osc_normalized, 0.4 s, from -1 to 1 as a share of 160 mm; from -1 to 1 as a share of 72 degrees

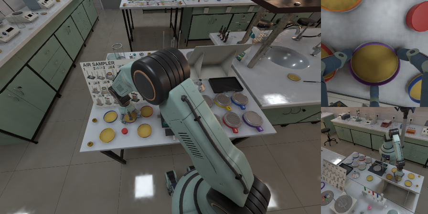R 448 311 21, 0 1 -100, 27 96 1, 86, tips 0 -50 147, 44 25 147, -45 26 147. Base. Head -12 56. Camera 43 195 679, 55 -12 -83, -21 -98 0

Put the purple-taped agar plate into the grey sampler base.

[-0.149, -0.161, 0.277, 0.001, -0.001, -0.019, 0.04, 0.000, 0.049, -0.006, -0.056, -0.033, -0.012, 0.057, -0.033, -0.012, 0.000, 0.000, 0.000, 0.000, 0.000]
